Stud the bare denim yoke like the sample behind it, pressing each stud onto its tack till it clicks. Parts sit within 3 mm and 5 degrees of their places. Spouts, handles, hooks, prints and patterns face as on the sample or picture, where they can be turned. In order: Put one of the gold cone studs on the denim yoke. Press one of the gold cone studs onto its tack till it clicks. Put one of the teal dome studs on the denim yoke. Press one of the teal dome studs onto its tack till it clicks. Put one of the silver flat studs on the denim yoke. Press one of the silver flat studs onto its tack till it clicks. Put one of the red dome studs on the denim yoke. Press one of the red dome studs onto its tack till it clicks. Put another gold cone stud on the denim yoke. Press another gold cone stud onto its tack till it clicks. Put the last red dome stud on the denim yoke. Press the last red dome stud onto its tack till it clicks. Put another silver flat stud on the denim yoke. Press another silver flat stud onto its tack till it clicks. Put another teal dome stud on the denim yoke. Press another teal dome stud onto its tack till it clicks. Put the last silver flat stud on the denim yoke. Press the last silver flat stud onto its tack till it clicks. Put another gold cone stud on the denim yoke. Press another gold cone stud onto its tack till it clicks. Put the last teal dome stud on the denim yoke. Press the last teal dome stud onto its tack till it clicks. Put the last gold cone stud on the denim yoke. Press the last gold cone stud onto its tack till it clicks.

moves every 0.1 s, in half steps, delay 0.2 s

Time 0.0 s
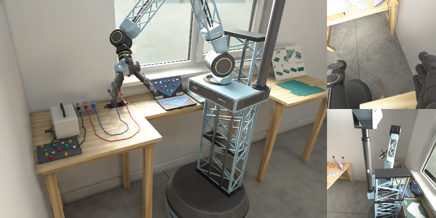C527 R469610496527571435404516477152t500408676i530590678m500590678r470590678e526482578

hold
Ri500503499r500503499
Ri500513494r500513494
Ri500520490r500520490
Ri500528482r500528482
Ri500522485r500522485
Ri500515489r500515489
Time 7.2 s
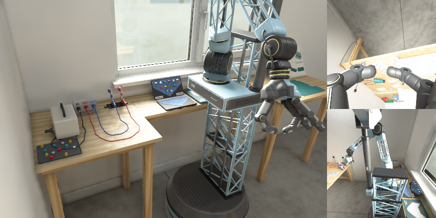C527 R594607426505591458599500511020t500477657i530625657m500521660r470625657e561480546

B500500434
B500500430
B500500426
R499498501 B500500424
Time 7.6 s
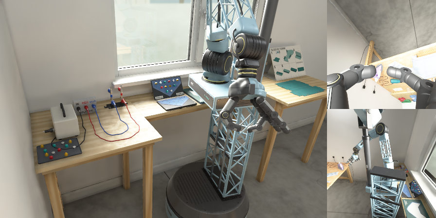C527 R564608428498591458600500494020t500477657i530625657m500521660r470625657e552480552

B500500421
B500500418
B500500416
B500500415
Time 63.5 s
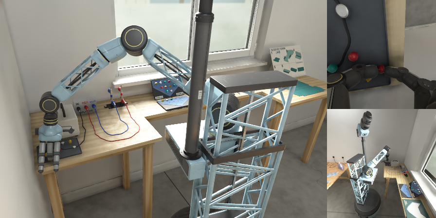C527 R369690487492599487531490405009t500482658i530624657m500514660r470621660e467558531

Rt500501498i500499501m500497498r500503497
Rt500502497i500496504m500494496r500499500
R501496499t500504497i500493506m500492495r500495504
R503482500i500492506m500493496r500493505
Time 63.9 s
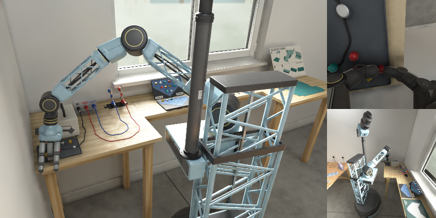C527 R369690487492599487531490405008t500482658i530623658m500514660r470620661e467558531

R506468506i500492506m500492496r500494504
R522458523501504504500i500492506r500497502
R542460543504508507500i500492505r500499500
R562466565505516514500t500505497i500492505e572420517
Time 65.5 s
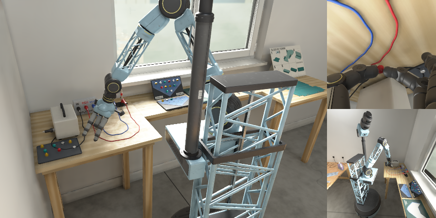C527 R421676544470595509468499405008t500482658i530595675m500513660r470607671e511518531

R593500602497536497500
R590498602497534497500
R591498601497534497500
R591500604497534497500
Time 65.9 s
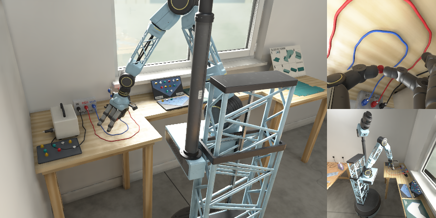C527 R439676564474596513446497416008t500482658i530595675m500513660r470607671e521515536

R591500601499536499500
R590498602499536499500
R591498604497536500500
R593500602499534501500
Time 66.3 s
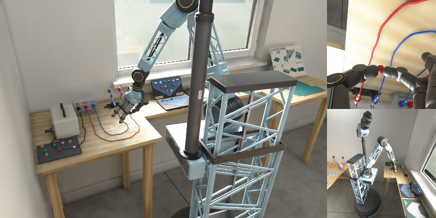C527 R458676585478596517427496432008t500482658i530595675m500513660r470607671e530513541

R593500602500534503500
R591498601501534501500
R591498604500536500500
R591500604497536500500
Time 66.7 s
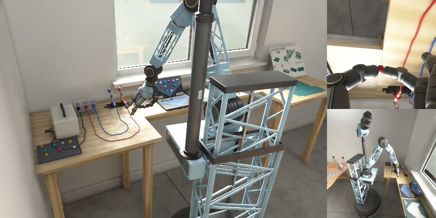C527 R476676606481596521413494451008t500482658i530595675m500513660r470607671e538514548

R593500602494534500500e537512542
R594500604489534500500e537518547
R591500604483534500500
R584502596483530500500
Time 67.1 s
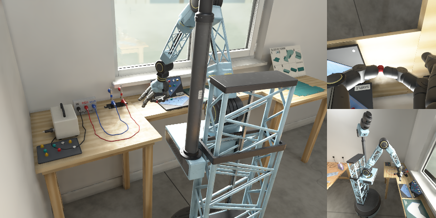C527 R495676626486597520404492474008t500482658i530595675m500513660r470607671e546516556

R576504585486522500500
R557512562492514500500
R536520540496506499500
R518520522499502499500
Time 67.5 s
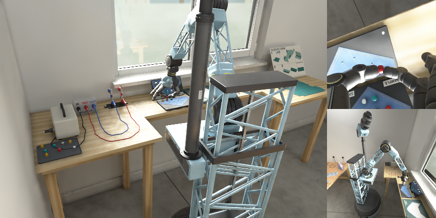C527 R510677643489599512401490491008t500482658i530595675m500513660r470607671e555522568

hold
hold
hold
hold
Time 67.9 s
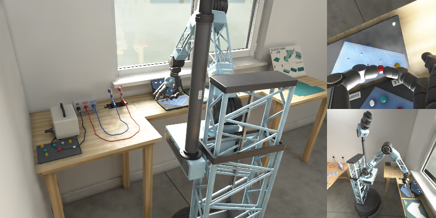C527 R512679646489599511401490492008t500482658i530595675m500513660r470607671e555524571

hold
R499500499
hold
hold
hold
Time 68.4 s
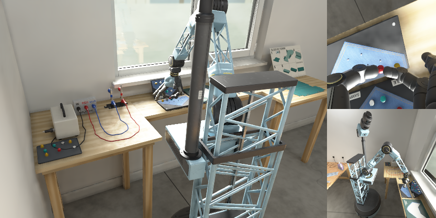C527 R512679646490599512401490492008t500482658i530595675m500513660r470607671e555524570

R500518497
R499534496
R500536497
R499524501
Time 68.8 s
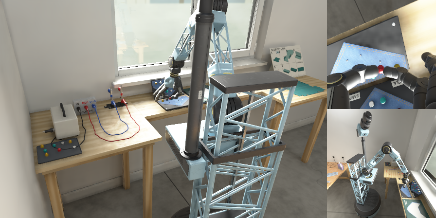C527 R512683645490599511401490492008t500482658i530595675m500513660r470607671e554525572

R500514500
R500512500
hold
hold
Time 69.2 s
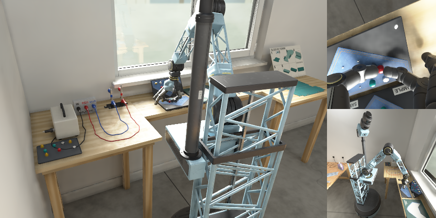C527 R511687646490599512401490492008t500482657i530595675m500513660r470607671e553527575

Rt500504498i500499501m500494497
R500500500t500501499i500500501m500498499
Rt500499500i500500499m500501500
Ri500500499
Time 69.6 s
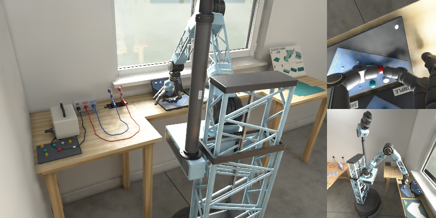C527 R512687646490599512401490492008t500482657i530595676m500513660r470607671e553527575

R500498500t500498500
R500494500499500501500i500501500m500502500
R496486501493500498500t500496500i500504499m500504500r500502499
R491480503486500494500t500496500i500516492m500506500r500508494
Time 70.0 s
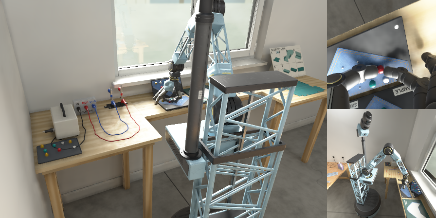C527 R511686645489599511401490492010t500481657i530595675m500514660r470607671e554527574

R479484501483498494500t500497500i500520489r500507495
R473490501485498495500i500519488r500509493
R477498500i500514490r500510492
R487504501496500499500i500509492r500509493
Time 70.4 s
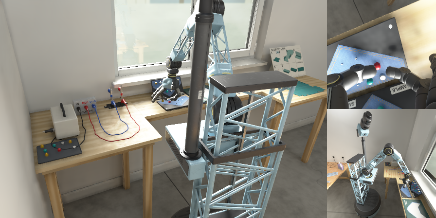C527 R508683646493600502401493492019t500477657i530614665m500520660r470614666e552528576

R496516499i500506495r500507494
R500524500i500504497
R501530499r500503497
R500536500t500499503
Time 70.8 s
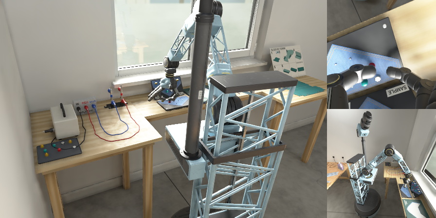C527 R507685646494600500400494492019t500478655i530624658m500520660r470622659e551530578

R497536500t500498505
R496526499t500496508
R493502498t500495510
R490478498t500494511r500504496
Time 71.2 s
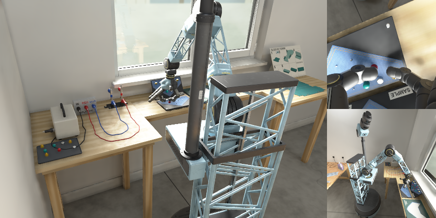C527 R508686646494600501400495493016t500481651i530625657m500520660r470622659e550531579

R493478498t500494510
R499486499t500495506
Rt500501499
Rt500503496
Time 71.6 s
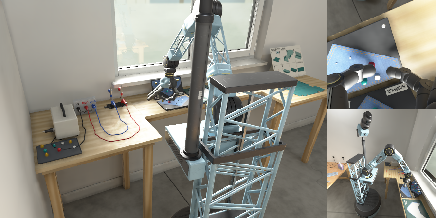C527 R506683645494600500400494492022t500475662i530625657m500520660r470622659e551529577

R500500500
R499494499t500499497m500503500
R496482493
R486474474504498501500
R470478449511494503500
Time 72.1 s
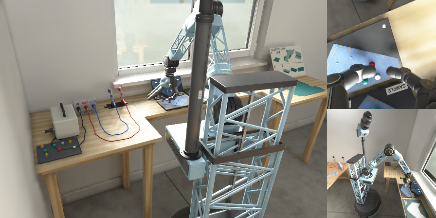C527 R506683645493600500401493492020t500477659i530625657m500520660r470622659e551529577

R453486423518490505500
R442492406525486506500
R437496397527482508500
R436498396523480506500
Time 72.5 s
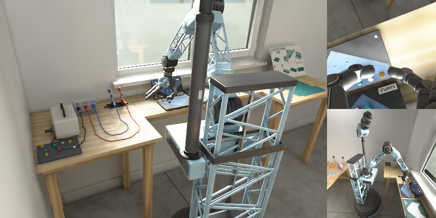C527 R500678634491599508401492487025t500475658i530625657m500523660r470622659e548520564

R433500398514480503500
R433500401507480502500
R428500402501480501500
R427500407500480500500
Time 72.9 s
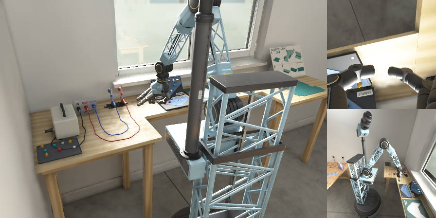C527 R486678614485597521404491473025t500475658i530625657m500523660r470622659e539515550

R423500408499480501500
R423502408499480501500
R422500411499480501500
R418500412499480501500
